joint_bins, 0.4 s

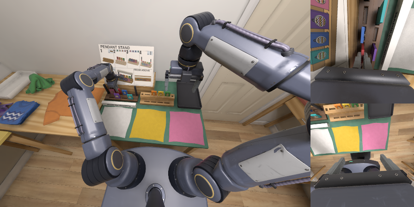R joints -30 14 9 86 -18 93 40, 370 -74 421, 0 0 -100, 0 -100 0, 110. L joints 20 57 6 53 -26 61 -97, 631 393 95, 9 0 -100, -100 0 -9, 7. Torso joints 555. Base. Head 5 55. Camera 45 8 758, 57 5 -82, 9 -100 0

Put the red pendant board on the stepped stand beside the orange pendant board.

128 128 128 128 128 128 128 255 122 110 130 124 131 152 126 11 128 128 128 128 128 128
